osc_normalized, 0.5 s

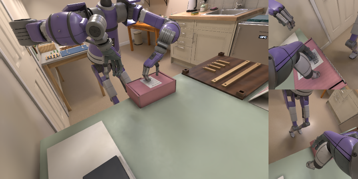R 412 -246 972, 16 -30 -94, -44 83 -34, 51, tips 15 13 124, 21 80 125, 4 80 126, -13 80 122. L 454 -17 875, 2 6 -100, 30 95 6, 47, tips 15 -16 124, 21 -77 125, 4 -78 125, -12 -78 121. Base. Camera 949 -505 1261, -68 48 -56, 64 75 -14

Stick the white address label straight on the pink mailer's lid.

[0.000, 0.000, 0.000, 0.000, 0.000, 0.000, -0.07, 0.000, 0.000, 0.000, 0.000, 0.000, 0.000, 0.000, 0.000, 0.000, 0.000, 0.000, 0.000, -0.122, -0.138, 0.009, 0.000, 0.000, 0.000, 0.03, 0.000, 0.000, 0.000, 0.000, 0.000, 0.000, 0.000, 0.000, 0.000, 0.000, 0.000, 0.000, 0.000, 0.000, 0.000]
